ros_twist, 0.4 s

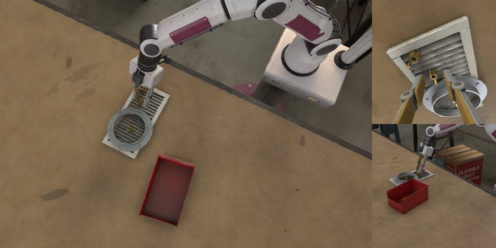R 511 -493 44, 38 -7 -92, 19 98 0, 38. Camera 751 -194 985, -23 -11 -97, -45 89 1

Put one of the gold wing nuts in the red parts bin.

twist: {linear: {x: 0.004, y: 0.000, z: -0.009}, angular: {x: 0.00, y: 0.00, z: 0.00}}
gripper: {position: 0.000}
